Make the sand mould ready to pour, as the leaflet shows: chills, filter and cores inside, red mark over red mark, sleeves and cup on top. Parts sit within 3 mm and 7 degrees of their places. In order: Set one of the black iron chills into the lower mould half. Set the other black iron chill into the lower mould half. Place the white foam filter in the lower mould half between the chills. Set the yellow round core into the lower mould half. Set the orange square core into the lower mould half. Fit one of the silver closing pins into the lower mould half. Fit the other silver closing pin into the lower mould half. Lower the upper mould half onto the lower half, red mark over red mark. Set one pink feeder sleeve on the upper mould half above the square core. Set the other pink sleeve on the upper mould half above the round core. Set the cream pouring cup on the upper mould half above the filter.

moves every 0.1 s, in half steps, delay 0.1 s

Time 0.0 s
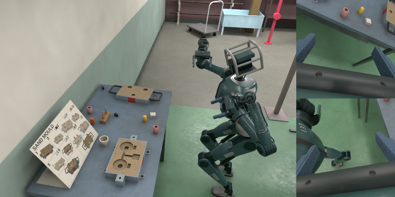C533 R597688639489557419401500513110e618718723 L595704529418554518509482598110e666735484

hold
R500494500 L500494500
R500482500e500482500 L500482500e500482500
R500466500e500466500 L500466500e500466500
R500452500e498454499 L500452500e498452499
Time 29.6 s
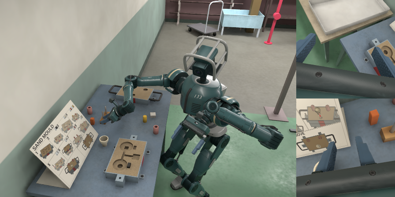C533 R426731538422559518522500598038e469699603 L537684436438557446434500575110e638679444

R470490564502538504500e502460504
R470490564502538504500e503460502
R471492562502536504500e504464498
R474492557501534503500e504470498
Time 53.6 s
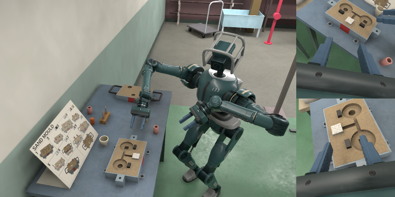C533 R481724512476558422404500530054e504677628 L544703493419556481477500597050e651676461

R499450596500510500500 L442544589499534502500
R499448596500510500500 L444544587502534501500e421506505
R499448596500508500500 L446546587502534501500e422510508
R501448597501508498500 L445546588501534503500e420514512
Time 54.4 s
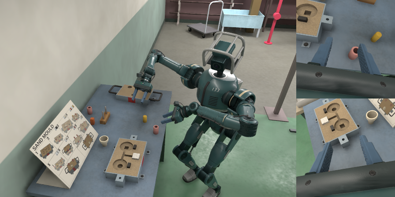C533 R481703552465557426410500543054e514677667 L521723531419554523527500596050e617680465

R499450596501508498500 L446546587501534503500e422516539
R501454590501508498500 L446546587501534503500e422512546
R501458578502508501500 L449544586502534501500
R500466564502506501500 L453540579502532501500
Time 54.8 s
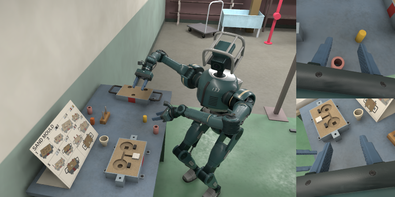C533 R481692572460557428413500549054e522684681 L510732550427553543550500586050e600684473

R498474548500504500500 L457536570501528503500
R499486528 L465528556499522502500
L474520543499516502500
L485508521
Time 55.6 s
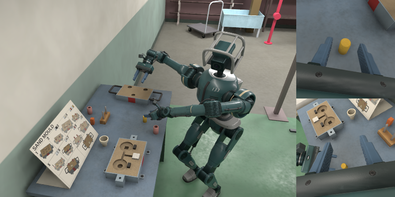C533 R481687583458557430414500551054e526688685 L499742568439553559570500572050e583675493

hold
hold
hold
hold
L492516514
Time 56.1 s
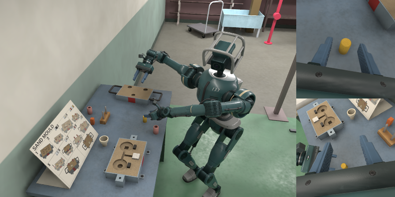C533 R481687583458557430414500551054e526688685 L499742567439553559570500572050e583675493

L484534526
R498500499 L478546531
L477544526
L480536521
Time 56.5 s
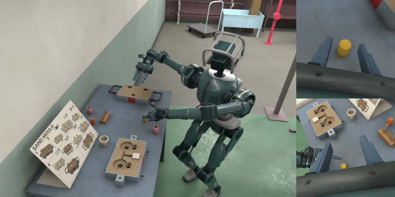C533 R481687583458557430414500552054e526688685 L496749572439553559570500572050e580683495

L485528517
L489518510
L495510504
hold
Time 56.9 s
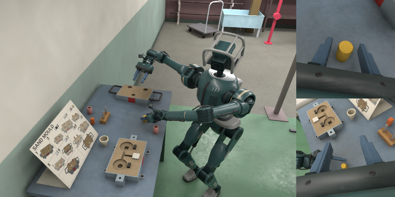C533 R481687582458557430414500552054e526688685 L493754575439552559570500572050e576689498

L500500500
hold
hold
L500500500500500500466
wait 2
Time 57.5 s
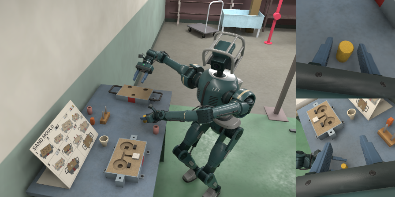C533 R481687582458557430414500551054e526688685 L493754575439552559570500572044e576690498

hold
hold
hold
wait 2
L495472492500498500500
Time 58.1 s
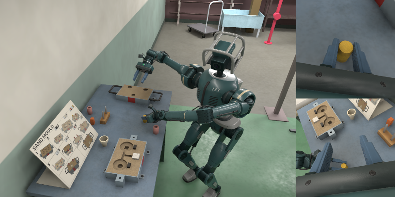C533 R481687583458557430414500551054e526688685 L493754575439552559570500572026e576690498

L488448481500494500500
L475444454500484500500e515454491
L461460426500474500500e518494471
L450468403502466501500e518506467
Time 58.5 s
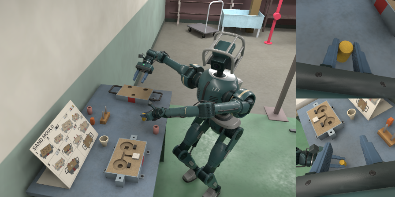C533 R481687583458557430414500551054e526688685 L490746571436553556566500575026e578682498

L448474402500466500500e514510473
L446472401500464500500e513506480
L449476400500464500500
L451476401500466500500
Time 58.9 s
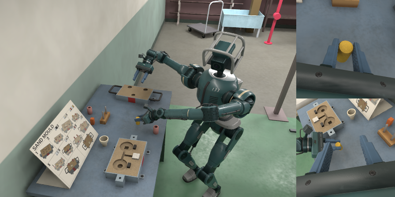C533 R481687583458557430414500551054e526688685 L480740551424552539545500589026e581683493

L451476401500466500500
L451474401500466500500e495494509
L452476402500466500500e491494515
L455476409500468500500
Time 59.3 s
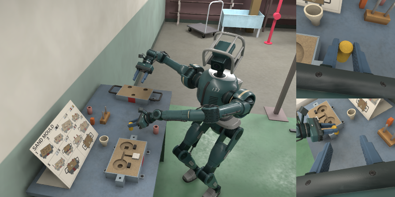C533 R481686582458557430414500552054e526688685 L469735530417552519522500598026e581683492

L461480422500472500500
L469484436500478500500
L478490451500482500500
L488494474
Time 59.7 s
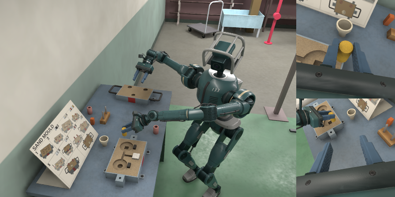C533 R481687582458557430414500552054e526688685 L461730514415552502502500600026e579684495

hold
L498498499
hold
hold
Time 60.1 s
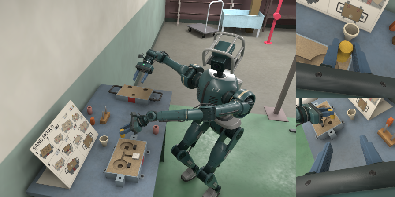C533 R481687582458557430414500551054e526688685 L459729510415552498498500600026e578685496

B501500501
B508497510
R500500500 B519491527
B531485545
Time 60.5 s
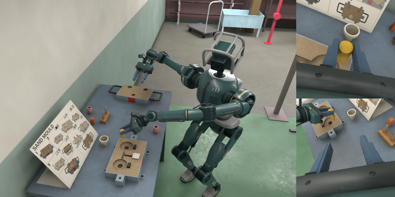C533 R481686582458557429414500551054e524688684 L459729510415552498498500600026e578685496

B540482558
B543481562
B540483557
B531486545
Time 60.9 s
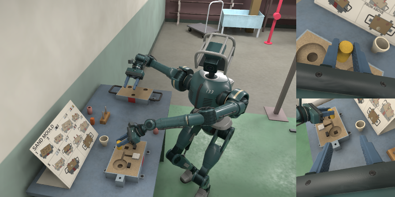C533 R467687556470557424407500537054e494688664 L456730481416552485482500598026e576685487

B519491529
hold
hold
hold
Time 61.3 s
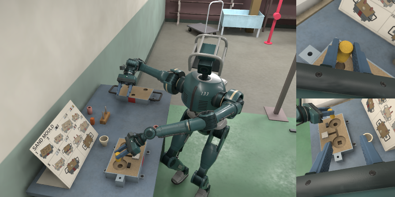C533 R460687539477557421404500528054e478688650 L457730464418552477473499596026e576685481

hold
hold
hold
hold
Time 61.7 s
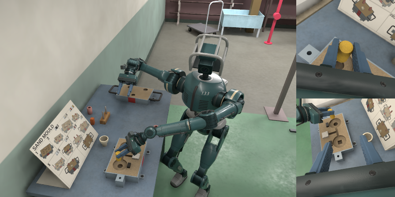C533 R461687540477557421404500528054e478688651 L458729465418552477473500596026e577685481

L503516495
L505532491498498499500
L504538493
L503532499
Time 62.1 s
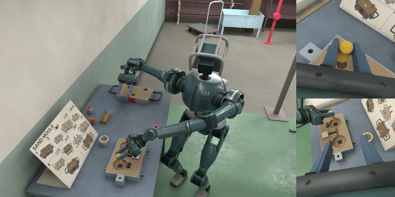C533 R461687540477557421404500528054e478688651 L458734464418552476472500596026e576686481

L502520501
hold
L500500500
hold
hold
